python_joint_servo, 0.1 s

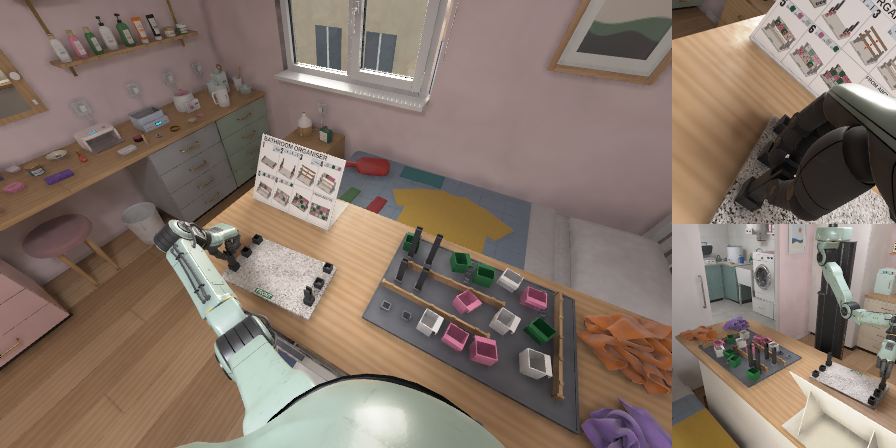R joints -63 40 65 -34 -86 62, 493 576 109, 2 1 -100, 100 -4 1, 15, tips 19 39 148, 31 73 149, 8 74 150, -13 52 68. Torso joints 713. Base. Camera 104 28 844, 64 24 -73, 35 -94 0
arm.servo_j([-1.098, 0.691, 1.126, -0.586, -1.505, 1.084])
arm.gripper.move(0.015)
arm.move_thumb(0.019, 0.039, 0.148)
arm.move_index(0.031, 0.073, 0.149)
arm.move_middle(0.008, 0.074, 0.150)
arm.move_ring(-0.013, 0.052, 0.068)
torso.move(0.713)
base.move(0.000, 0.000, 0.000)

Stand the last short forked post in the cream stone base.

arm.servo_j([-1.097, 0.691, 1.120, -0.585, -1.501, 1.087])
arm.gripper.move(0.000)
arm.move_thumb(0.020, 0.053, 0.144)
arm.move_index(0.030, 0.067, 0.147)
arm.move_middle(0.008, 0.066, 0.147)
arm.move_ring(-0.013, 0.051, 0.068)
